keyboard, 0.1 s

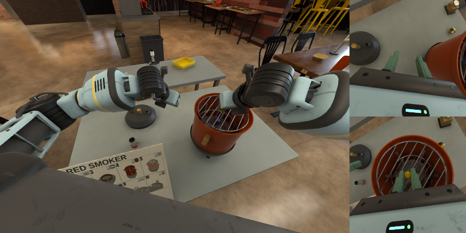R 191 319 326, -4 83 55, 100 0 7, 17. L -16 362 400, 27 82 51, 89 -1 -45, 46. Base. Head 12 49. Camera 627, 0 75 66, 100 0 0

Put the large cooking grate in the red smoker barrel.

R> f7 s1 e1 x16
